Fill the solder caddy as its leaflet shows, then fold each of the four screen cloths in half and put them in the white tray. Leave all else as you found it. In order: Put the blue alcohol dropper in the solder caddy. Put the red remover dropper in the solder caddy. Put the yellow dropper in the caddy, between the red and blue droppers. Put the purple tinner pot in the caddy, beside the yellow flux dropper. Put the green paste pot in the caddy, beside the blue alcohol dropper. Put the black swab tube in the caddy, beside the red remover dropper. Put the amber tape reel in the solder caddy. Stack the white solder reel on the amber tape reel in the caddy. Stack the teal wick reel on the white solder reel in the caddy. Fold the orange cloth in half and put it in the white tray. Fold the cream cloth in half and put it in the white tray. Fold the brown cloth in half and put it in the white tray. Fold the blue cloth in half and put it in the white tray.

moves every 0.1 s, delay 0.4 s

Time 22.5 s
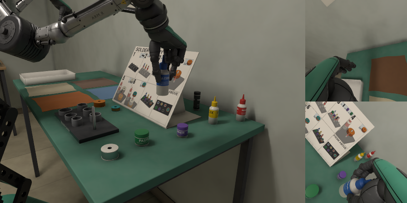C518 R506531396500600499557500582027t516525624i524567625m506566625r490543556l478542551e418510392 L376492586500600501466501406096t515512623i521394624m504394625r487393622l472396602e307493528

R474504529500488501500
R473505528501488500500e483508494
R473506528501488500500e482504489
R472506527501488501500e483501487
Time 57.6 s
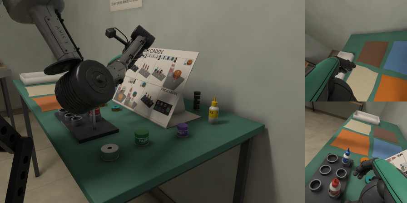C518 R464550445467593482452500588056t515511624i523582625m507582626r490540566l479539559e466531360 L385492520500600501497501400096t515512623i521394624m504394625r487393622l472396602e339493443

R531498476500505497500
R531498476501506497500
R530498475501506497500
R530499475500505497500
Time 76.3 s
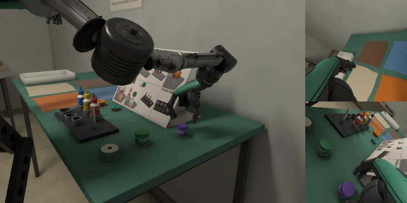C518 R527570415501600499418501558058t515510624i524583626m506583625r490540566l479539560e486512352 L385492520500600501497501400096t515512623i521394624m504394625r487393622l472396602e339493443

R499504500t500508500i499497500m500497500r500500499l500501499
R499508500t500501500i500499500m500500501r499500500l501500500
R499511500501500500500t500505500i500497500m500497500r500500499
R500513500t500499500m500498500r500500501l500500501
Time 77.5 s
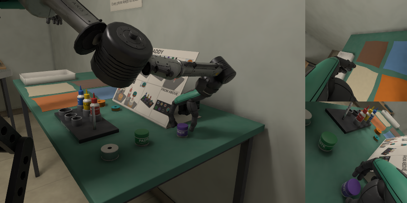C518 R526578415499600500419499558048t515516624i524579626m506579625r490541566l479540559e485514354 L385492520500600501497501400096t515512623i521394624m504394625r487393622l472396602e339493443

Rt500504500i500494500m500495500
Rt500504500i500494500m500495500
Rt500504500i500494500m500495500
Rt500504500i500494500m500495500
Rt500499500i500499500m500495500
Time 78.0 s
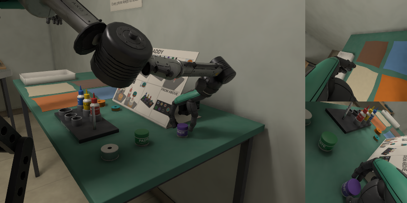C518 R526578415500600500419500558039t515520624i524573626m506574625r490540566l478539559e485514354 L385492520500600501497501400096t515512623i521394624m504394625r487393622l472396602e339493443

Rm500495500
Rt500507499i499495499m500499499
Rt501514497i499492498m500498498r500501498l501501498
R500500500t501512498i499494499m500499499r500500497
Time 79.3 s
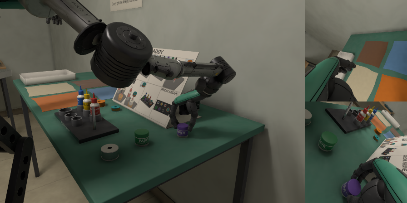C518 R526578415500600500419500558030t514522624i524568626m506567625r490540561l479540555e485514354 L385492520500600501497501400096t515512623i521394624m504394625r487393622l472396602e339493443

R499480498
R497473497r500501499l500501499e501492488
R495468496
R488467498500499500500
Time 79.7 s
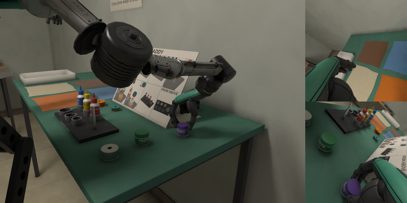C518 R527576415500600500419500558030t515522624i524568626m506567625r490541557l478541552e485514353 L385492520500600501497501400096t515512623i521394624m504394625r487393622l472396602e339493443

R479469501500497500500t502513497i499492498m500495498r499502499
R472473504500495500500t502515497i499491498
R468477506500494500500
R466482508499494501500
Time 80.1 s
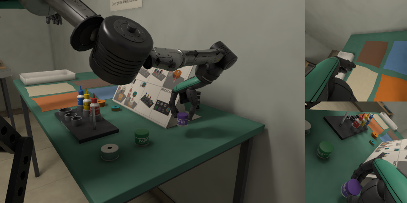C518 R525565414500600500419500558030t515522624i524568626m506567625r490542556l478542551e486511349 L385492520500600501497501400096t515512623i521394624m504394625r487393622l472396602e339493443

R465484509500493501500
R464486509500493500500e501492492
R463487509500493500500e504489491
R462489510500493501500e503494496
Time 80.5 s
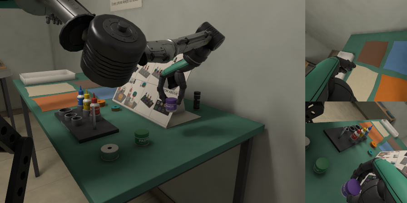C518 R514554415501600501415500553030t515523624i524568626m507567625r490543556l478542551e483512344 L385492520500600501497501400096t515512623i521394624m504394625r487393622l472396602e339493443

R462491511500494501500
R463492513500494501500
R464493513500494501500
R464493513500494500500
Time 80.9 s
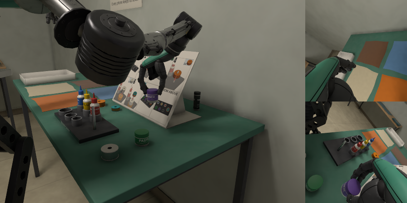C518 R497547420501600500410501543030t515523624i524568626m507567625r490543556l478542551e483509341 L385492520500600501497501400096t515512623i521394624m504394625r487393622l472396602e339493443

R463494514501494500500
R463495515501494501500
R463495515500494501500
R463495515500494500500
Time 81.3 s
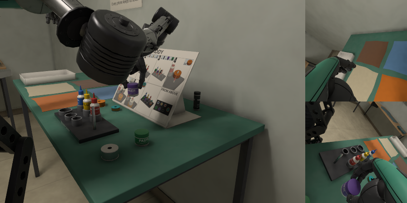C518 R481544426501600499406501534030t515523624i524568626m507567625r490543556l478542551e484510343 L385492520500600501497501400096t515512623i521394624m504394625r487393622l472396602e339493443

R464496514501494500500e511495518
R464497514501495501500
R463498513500495501500
R462499512500496501500
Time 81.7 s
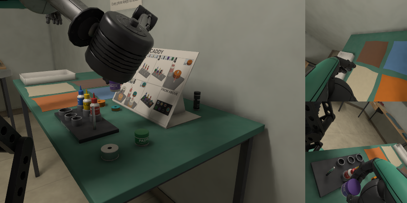C518 R465542432501600499403501526030t515523624i524568626m507567625r490543556l478542551e487509350 L385492520500600501497501400096t515512623i521394624m504394625r487393622l472396602e339493443

R462500510501496501500
R462504509501496501500
R462508507501497500500
R463513506501497501500
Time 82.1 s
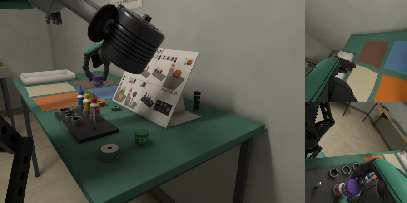C518 R449541438501600499402501518030t515523624i524568626m507567625r490543556l478542551e492507360 L385492520500600501497501400096t515512623i521394624m504394625r487393622l472396602e339493443

R465517506501497501500
R473524506
R482531505501499501500
R491535503
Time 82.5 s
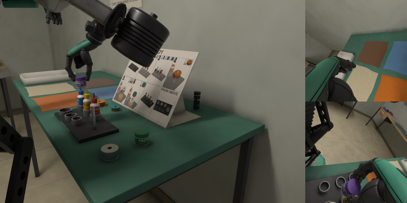C518 R433544442501600499401501512030t515523624i524568626m507567625r490543556l478542551e493508370 L385492520500600501497501400096t515512623i521394624m504394625r487393622l472396602e339493443

R497534502
R501529502
R501523501
R500515501
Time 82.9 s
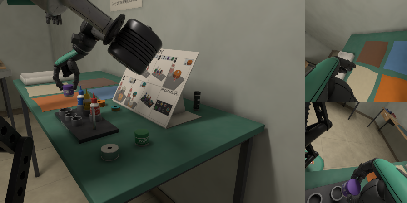C518 R423555444500600500400500509030t515523624i524568626m507567625r490543556l478542551e489514374 L385492520500600501497501400096t515512623i521394624m504394625r487393622l472396602e339493443

R500509501
hold
hold
hold
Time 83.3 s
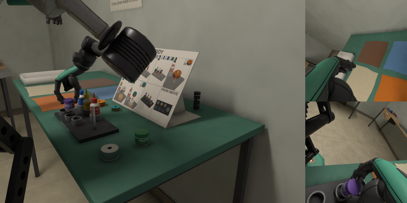C518 R423567444500600500400500509030t515523624i524568626m507567625r490543556l478542551e487516373 L385492520500600501497501400096t515512623i521394624m504394625r487393622l472396602e339493443

R500500500498500499500
R500501501497500499500
R500502501
R500503500499500500500
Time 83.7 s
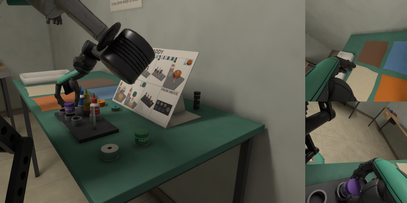C518 R423569445500600500400500510030t515523624i524568626m507567625r490543556l478542551e486517373 L385492520500600501497501400096t515512623i521394624m504394625r487393622l472396602e339493443

R500502500
R500502500
R500502500
R500502500
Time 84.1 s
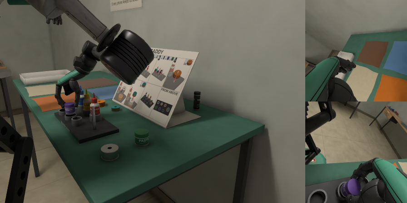C518 R423570445501600497400501510030t515523624i524568626m507567625r490543556l478542551e486517374 L385492520500600501497501400096t515512623i521394624m504394625r487393622l472396602e339493443

R500503500
R500504500
R500504500
R499504500
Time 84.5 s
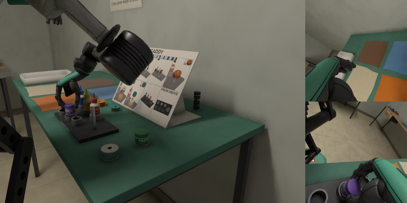C518 R423571445501600497400501510030t515523624i524568626m507567625r490543556l478542551e485518374 L385492520500600501497501400096t515512623i521394624m504394625r487393622l472396602e339493443

R499505500
R500505500
R500505500
R500504499
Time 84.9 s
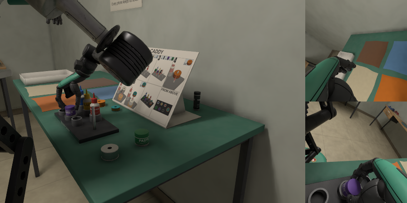C518 R423572445501600497400501510030t515523624i524568626m507567625r490543556l478542551e485518374 L385492520500600501497501400096t515512623i521394624m504394625r487393622l472396602e339493443

R500502500t503515497i498490498m499495499
hold
hold
hold
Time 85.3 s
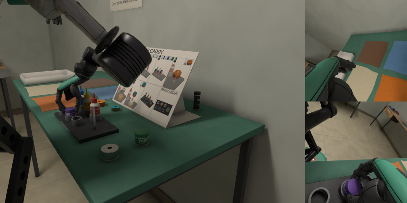C518 R423575445501600497400501510030t515523624i524568626m507567625r490543556l478542551e484519374 L385492520500600501497501400096t515512623i521394624m504394625r487393622l472396602e339493443

R500501500t501508499i499495499m500498500
Rt499500500i501500500m501500500
Rt500499500i500501500m500501500
Rt500499500i500502500m500502500
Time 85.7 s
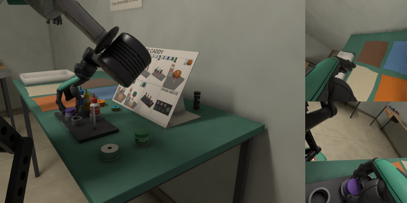C518 R423575445501600497400501509030t516523625i524568626m506567625r490543556l478542551e484519374 L385492520500600501497501400096t515512623i521394624m504394625r487393622l472396602e339493443

Rt500498500i499502500m500503500
Rt500498500i500503500m500503500
Rt500493500i500509500m500509500r500498504l501498502
Rt500493500i500510500m500510500r500499503l500499503
Ri500507499r500498507l501498506
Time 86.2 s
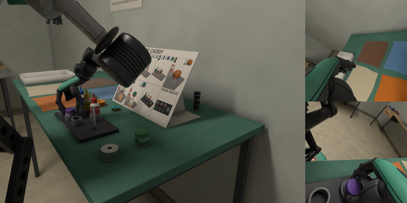C518 R423575445501600497400501510034t516520625i524570626m506569625r490543556l478542551e484519374 L385492520500600501497501400096t515512623i521394624m504394625r487393622l472396602e339493443

Rr500500504
Rr500500504l500500503
Rr500500502l500500502
R500498500t499500500r500500502
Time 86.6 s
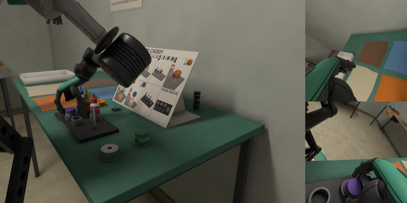C518 R423575445501600497400501510050t516514625i524579626m506578625r490542559l478540553e484519374 L385492520500600501497501400096t515512623i521394624m504394625r487393622l472396602e339493443

R500495499
R500490499r500500501l501500501
R499484499r500499501
R499477499
R500471499r500499501
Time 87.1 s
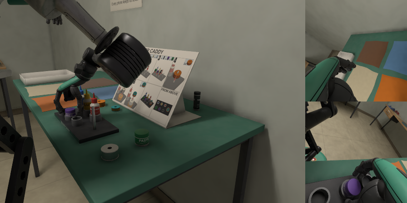C518 R423575445501600497400501510053t515513625i524580625m506580625r490541564l478539558e485519374 L385492520500600501497501400096t515512623i521394624m504394625r487393622l472396602e339493443

R502466499
R504463498e507491503
R510465497t500495500i500506500m500506500e509489498
R518471494500501500500t500494500i500507500m500507500
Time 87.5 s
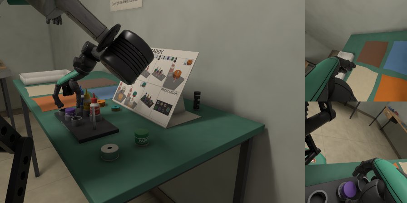C518 R423568445501600497400501510053t515513625i524580625m506580625r490541565l479539559e486517374 L385492520500600501497501400096t515512623i521394624m504394625r487393622l472396602e339493443

R527479490500503500500
R532487487500505500500
R535492485500506500500e503489465
R535495485501507500500
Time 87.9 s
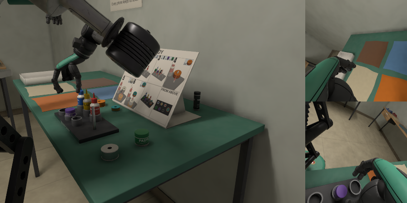C518 R425553444501600498400501510054t515512625i524582625m506581625r490540566l479539559e490513375 L385492520500600501497501400096t515512623i521394624m504394625r487393622l472396602e339493443

R535496484501507500500
R535497484500507500500
R535499483500507500500
R535500481500507499500
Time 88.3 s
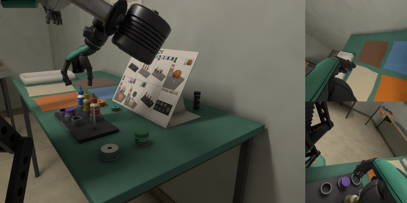C518 R438546439500600499401500516065t515507625i524587625m506587625r490540566l479539559e494505363 L385492520500600501497501400096t515512623i521394624m504394625r487393622l472396602e339493443

R535501479499506499500
R533503478499506499500
R532506478499506499500
R532508478499505500500
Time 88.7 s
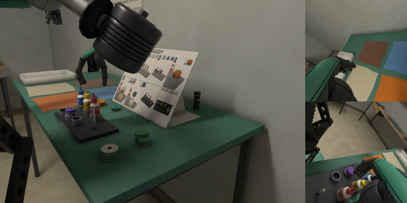C518 R454544431499600501404499528065t515507625i524587625m506587625r490540566l479539559e486507344 L385492520500600501497501400096t515512623i521394624m504394625r487393622l472396602e339493443

R531510478500505500500
R530511477500505499500
R529513477499505499500
R528514477499505500500
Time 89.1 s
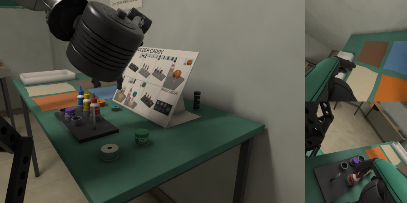C518 R466545423500600500406500535065t515507625i524587625m506587625r490540566l479539559e481507336 L385492520500600501497501400096t515512623i521394624m504394625r487393622l472396602e339493443

R527517478499505500500e487503491
R526520480500505499500e484511496
R522524484500505499500e486511498
R515528487499504500500
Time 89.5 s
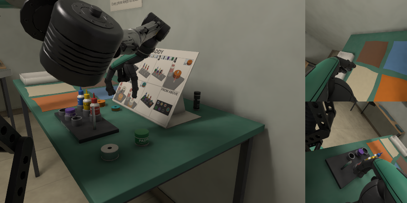C518 R481551412500600500410500543065t515507625i524587625m506587625r490540566l479539559e473507328 L385492520500600501497501400096t515512623i521394624m504394625r487393622l472396602e339493443

R509528492499503500500
R505524496500502500500
R503518498500502499500
R501511499
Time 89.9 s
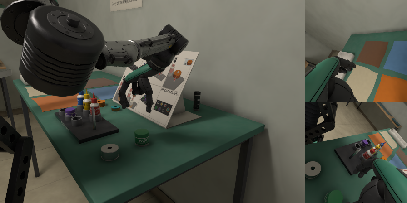C518 R491560403500600500413500550065t515507625i524587625m506587625r490540566l479539559e468511327 L385492520500600501497501400096t515512623i521394624m504394625r487393622l472396602e339493443

R500506500
hold
hold
hold
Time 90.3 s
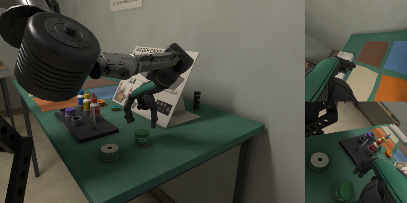C518 R493569401500600500415500552065t515507625i524587625m506587625r490540566l479539559e466513327 L385492520500600501497501400096t515512623i521394624m504394625r487393622l472396602e339493443

hold
R500501500t500502500i500497500m500497500
R500503500t500501500i500498500m500499500
R500507500t501506500i499496500m500497500r500500499l500500499
R500510500t500503500i500497500m500498500r500500501l500500501
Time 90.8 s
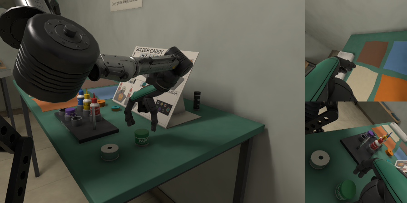C518 R493570401500600500415500552065t515507625i524587625m506587625r490540566l479539559e466513327 L385492520500600501497501400096t515512623i521394624m504394625r487393622l472396602e339493443

R499511500501500500500t500503500i500497500m500497500r500500499l500499500
R499510500t500500499i500499500m500499500r500500501l500500501
R500507500
R501505500t500499500
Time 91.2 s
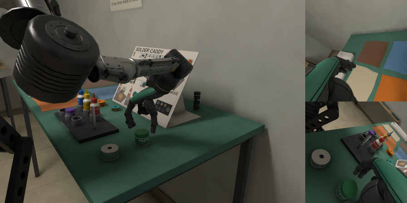C518 R493573401500600500415500552058t515511625i524583625m506584625r490540566l479539559e466513328 L385492520500600501497501400096t515512623i521394624m504394625r487393622l472396602e339493443

hold
hold
hold
Rt500505500i500495500m500495500
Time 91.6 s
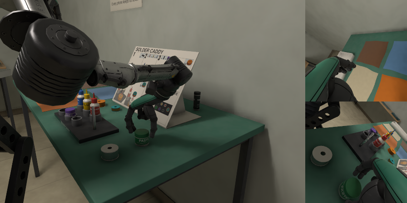C518 R493577401500600500415500552057t515511624i524582625m506583625r490540566l478539560e466514328 L385492520500600501497501400096t515512623i521394624m504394625r487393622l472396602e339493443

hold
Ri500495500m500495500
Rt500504500i500495500m500495500
Rt500504500i500495500m500495500
Rt500504500i500495500m500495500
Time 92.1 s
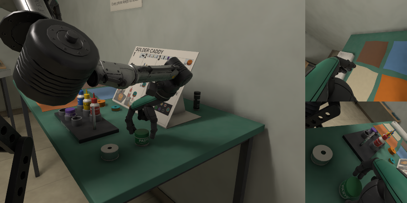C518 R493577401500600500415500552051t515514625i524579625m506579625r490540566l478539560e466514328 L385492520500600501497501400096t515512623i521394624m504394625r487393622l472396602e339493443

Rt500504500i500501500m500495500
Rt500499500i500501500m500495500
Rt500502500i500498500m500499500
Rt500508499i500495500m500497499r500500498l501500498
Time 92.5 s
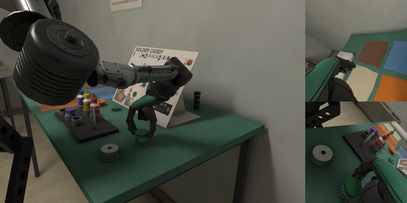C518 R493577401500600500415500552041t515517625i524574625m506574625r490540566l478539560e466514328 L385492520500600501497501400096t515512623i521394624m504394625r487393622l472396602e339493443

Rt501510498i500495499r500500497l501500497
Rt500508499
Rt501509498i499496499m500496498r500500497l501500497
Rt501510498i499495499m500495498r500500497
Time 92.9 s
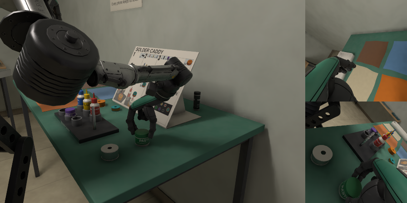C518 R493577401500600500415500552040t515518625i524573626m506572626r490540566l479539560e466514328 L385492520500600501497501400096t515512623i521394624m504394625r487393622l472396602e339493443

Rl500500498
Rm500496499r500500497l500500498
Rl500500498
R499498500
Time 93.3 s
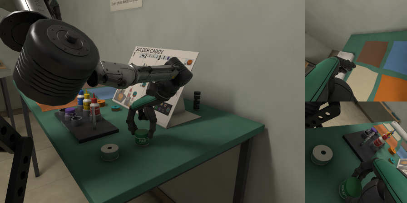C518 R493577401500600500415500552039t515519624i524573625m506572625r490540563l479539556e466514328 L385492520500600501497501400096t515512623i521394624m504394625r487393622l472396602e339493443

R499495500r500501497l500501498
R500489500
R500483500
R500476501
R499469501t500509499r500501499l500501499
